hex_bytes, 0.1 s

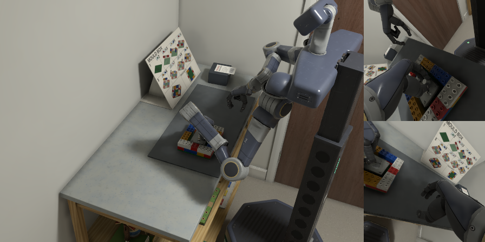R 299 1159 1594, -1 100 -1, -83 0 56, 40, tips 15 20 124, 24 75 126, 6 74 125, -10 40 66, -21 39 60. L 138 1206 1423, -6 100 7, -69 1 -73, 6, tips 16 -37 123, 24 -56 125, 6 -59 125, -10 -43 56, -22 -42 51. Base. Camera 1269, 2 62 79, 100 -3 0

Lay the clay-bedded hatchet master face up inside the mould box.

80080080080080080095E800800800800800800800800800800800800800800800804805837800800800FFF800800800800800800800800800800800800800800800800800800
